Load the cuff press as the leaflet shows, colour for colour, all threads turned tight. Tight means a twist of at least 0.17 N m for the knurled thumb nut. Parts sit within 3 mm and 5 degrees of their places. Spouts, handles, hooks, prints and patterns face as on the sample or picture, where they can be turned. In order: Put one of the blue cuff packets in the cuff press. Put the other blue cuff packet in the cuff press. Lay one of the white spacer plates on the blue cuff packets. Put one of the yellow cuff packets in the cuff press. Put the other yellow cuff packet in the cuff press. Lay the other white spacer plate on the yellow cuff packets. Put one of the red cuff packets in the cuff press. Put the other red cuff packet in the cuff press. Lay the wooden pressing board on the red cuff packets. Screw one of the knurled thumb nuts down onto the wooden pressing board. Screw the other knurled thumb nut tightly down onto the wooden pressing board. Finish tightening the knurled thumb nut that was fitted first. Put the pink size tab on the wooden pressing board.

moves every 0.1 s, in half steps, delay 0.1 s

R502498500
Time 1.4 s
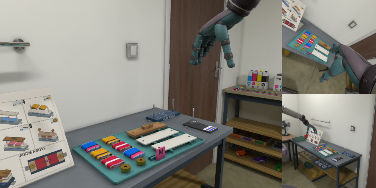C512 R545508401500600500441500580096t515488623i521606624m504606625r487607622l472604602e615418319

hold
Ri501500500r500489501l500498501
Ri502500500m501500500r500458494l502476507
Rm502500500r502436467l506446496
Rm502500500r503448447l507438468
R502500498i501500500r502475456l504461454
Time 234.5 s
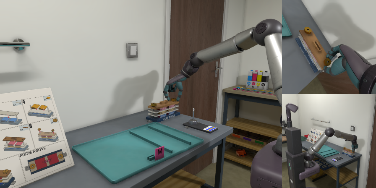C512 R542566537500600500404500528033t515523624i524571625m506571626r490540566l478539559e618486464

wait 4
R500500498
hold
hold
Rt500511500i500488500m500488500
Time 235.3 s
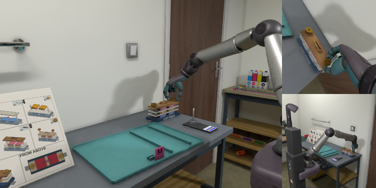C512 R542566537500600500404500528033t515523624i524571625m506571626r490540566l478539559e617486464

R500498498
Rt500511500i500488500m500488500
Rt500502499i500498499m500498499
Rt501513496i498494498m500494497r500500499l501500499
Rt503525491i498490495m499490494r500500497l501501498
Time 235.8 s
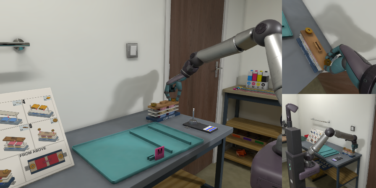C512 R542566537500600500404500528022t515526625i525563626m506563627r490540566l478539559e617486464

Rt504531488i497486495m499486493l501501497
Rr500500497
R500498500500508500500i497486495m500485493r500500497l500500498
R500498500500524500500t502529489r500500497l500500498
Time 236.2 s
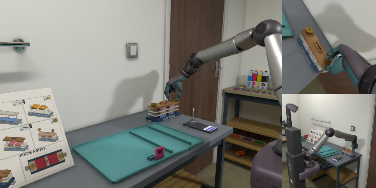C512 R542566537500600500404500528019t516528624i524562625m506563625r490540562l479540556e617486464

R502498500502538500500i498485495r500500497l500500498
R502498500502544500500
R502498500502546500500i498486495r500501497l500501498
R502498500500546500500
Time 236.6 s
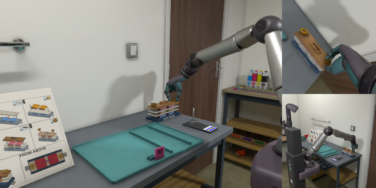C512 R542566537500600500412500548019t513528624i525561625m507563625r490540559l479540554e614482458

R502498500500546500500t507530489l500501498
R502498500500546500500r499501498l500501498
R502498500500546500500
R502498500500546500500t511530489m498483493
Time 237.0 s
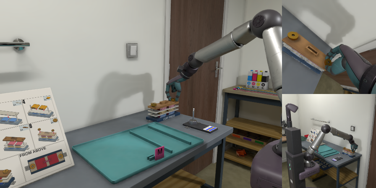C512 R542566537500600500429500571018t510529624i525560625m507564626r490542557l478541551e606478451

R502498500500546500500r500502499
R502498500500546500500
R502498500500540498500
R502498500500530498500t511530489m500484493
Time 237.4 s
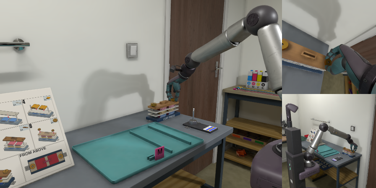C512 R542566537499600500451500587018t511529624i525560625m505563626r490543556l478542551e597477444

R502498500500522500500
R502498500500518500500
R502498498500516500500
R502498498500516500500t512530488
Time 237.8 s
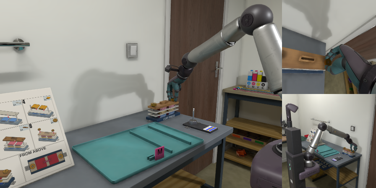C512 R542566537500600500463500593018t512529624i525561625m506563626r490543556l478542551e593477442

R502498498500522500500
R502498498500532500500
R502498498500536500500
R500498500500530500500
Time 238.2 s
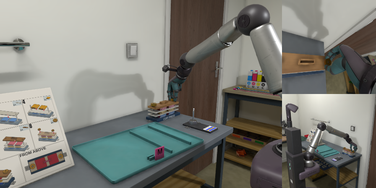C512 R542566537500600500478500597018t513529624i525561625m506563626r490543556l478542551e587478438

R500498498500522500500t511530488i496485494
R502498498500516498500
R502498498500516498500
R502498498500516500500
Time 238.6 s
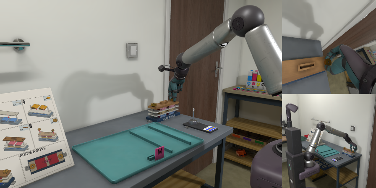C512 R542566537500600500491500600018t513529624i524562625m506563626r490543556l478542551e583479436

R502498498500522500500
R502498498500532500500
R502498498500542500500t512529488m500483492
R502498498500546500500
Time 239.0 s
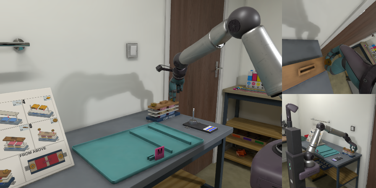C512 R542566537500600500506500600018t514529624i524562625m506564626r490543556l478542551e578481435

R500498498500542500500
R500498498500532500500
R502498498500498500500
hold
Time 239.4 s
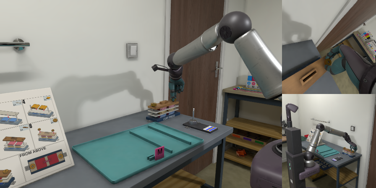C512 R542566537500600501527499596019t514529624i524562625m508564626r490543556l478542551e573484433

hold
hold
hold
R500498500500514500500
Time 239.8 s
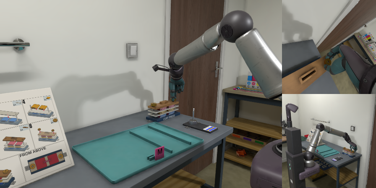C512 R542566537500600500521500598019t515529624i524562625m508564626r490543556l478542551e575483434

R500496500498526500500
R500496498498524500500
hold
R502496498t513529488i497485495m498482491
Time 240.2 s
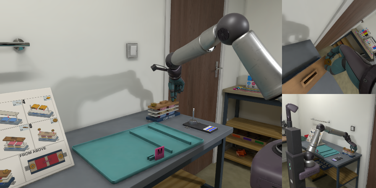C512 R542566537500600500532500595019t514529624i524562625m508564626r490543556l478542551e572485434

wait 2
Rt507515496i498492498m499490497
Rt499500500i500500499m501500500
Rt500498500i500502500m500502500
Rt501496500i500504500m500504500
Rt502491500i500510500m499508499r500499502l500499501
Ri499511500r500496504l501497503
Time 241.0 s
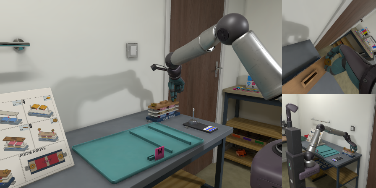C512 R542566537500600500532500595026t514526624i524565626m508568626r490543556l478542551e571485434

Rt501496500i499507500m499504499r500499505l501498505
Ri499502500r500499503
Ri500499500r500500506l500500502
Rm500499500l500501503
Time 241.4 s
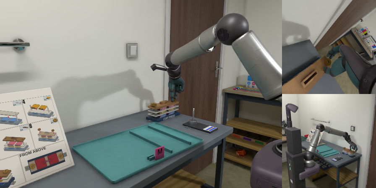C512 R542566537500600500533500595038t515520624i523574626m507574625r490541561l479539555e571485434

R502498500r500499505l500500503
Rr500500502
hold
Rl500500501
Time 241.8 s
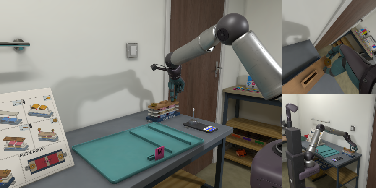C512 R542565537500600500533500595037t515520624i524573626m507573625r490540566l478539558e571485434

R500488498500498500500
R500470498500494500500
R496452494502484500500
R495442492502472500500
R489442487500462500500
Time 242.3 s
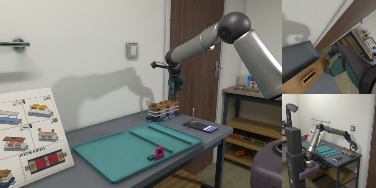C512 R541560536500600500527500596037t515520624i524573626m507573625r490540566l478539559e575482432

R487448485500458500500
R485456483500456502500
R485462481500454502500
R483468483500454502500
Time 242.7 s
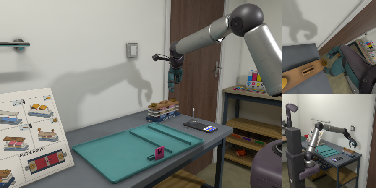C512 R539551534500600500501500600037t515520624i524573626m507573625r490540566l478539559e584477431

R481472481500454500500
R481476481500454500500
R481478479500454500500
R481482479500454500500
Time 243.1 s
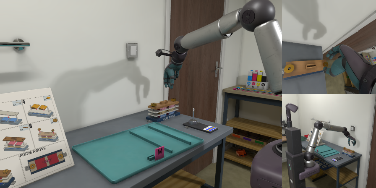C512 R535547530500600500473500596037t515520624i524573626m507573625r490540566l478539559e591474431

R479484479500454502500
R479486479500454502500
R481490479500454502500
R479492479500452500500
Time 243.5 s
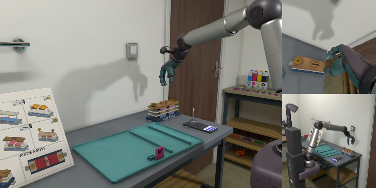C512 R531544526500600500444500583037t515520624i524573626m507573625r490540566l478539559e597473433

R479496479500452500500
R479498479500454500500
R480500477500454500500
R480502477500454502500
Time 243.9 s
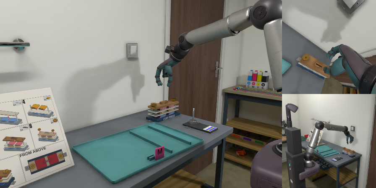C512 R527544523500600500425500566037t515520624i524573626m507573625r490540566l478539559e600473437

R478506476500454502500
R479510479500454502500
R479512479500454500500
R479516479500454500500
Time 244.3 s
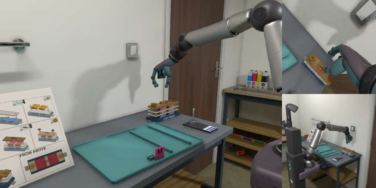C512 R523545519500600500409500542037t515520624i524573626m507573625r490540566l478539559e602475442

R480520477500454500500
R479524479500454500500
R479526479500454500500
R479534479500454500500
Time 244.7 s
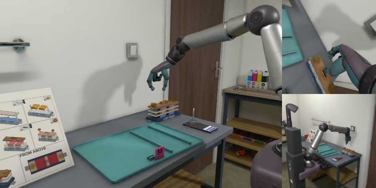C512 R519549515500600500401500514037t515520624i524573626m507573625r490540566l478539559e602478449

R481542479500454502500
R483552481498456502500
R485560485498462500500
R489560487500472500500
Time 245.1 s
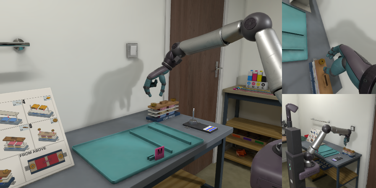C512 R515557512500600500401500486037t515520624i524573626m507573625r490540566l478539559e600484457

R495550492500484500500
R500532496500492500500
R500514498
hold
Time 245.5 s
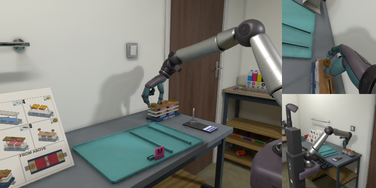C512 R514565510500600500403500476037t515520624i524573626m507573625r490540566l478539559e599487461

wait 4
R502498500
hold
hold
R502498500t500511500i500487500m500488500
hold
